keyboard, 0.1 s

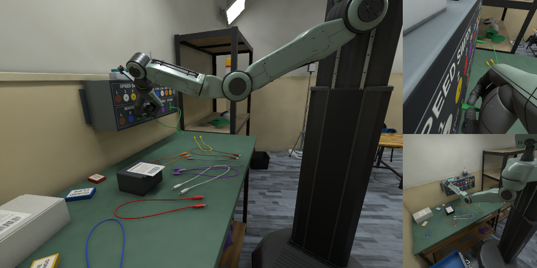R -276 152 811, -47 87 11, 49 16 86, 0, tips 21 42 129, 25 66 132, 8 54 75, -14 52 67. Base. Camera 1173, -1 28 96, 100 3 0

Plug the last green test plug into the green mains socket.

> d1 r1 thumb -1 -4 2 index -1 5 2
